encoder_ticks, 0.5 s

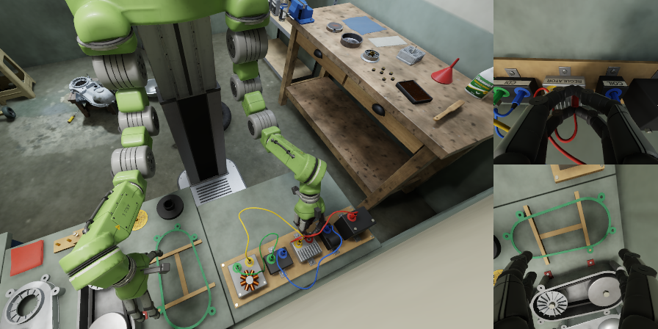R joints 13 23 57 39 119 154 117, 611 -301 160, 7 5 -100, 97 -23 6, 126, tips 18 -74 147, 18 74 147, -18 74 147, -18 -74 147. L joints 0 0 56 59 35 -110 -55, 641 200 83, 42 0 -91, 0 100 0, 0, tips 18 2 146, 18 -6 147, -18 -9 146, -18 7 145. Torso joints 679. Base. Camera 763 -110 830, -50 24 -83, 40 92 3
2193,2309,2695,2493,3399,3802,3380,126,18,-74,147,18,74,147,-18,74,147,-18,-74,147,2051,2051,2689,2714,2449,800,1424,0,18,2,146,18,-6,147,-18,-9,146,-18,7,145,679,0,0,2048

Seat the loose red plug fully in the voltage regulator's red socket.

2192,2314,2689,2492,3400,3800,3383,126,18,-74,147,18,74,147,-18,74,147,-18,-74,147,2053,2049,2668,2714,2434,833,1406,0,18,-33,117,18,44,100,-18,38,105,-18,-39,103,679,0,0,2048
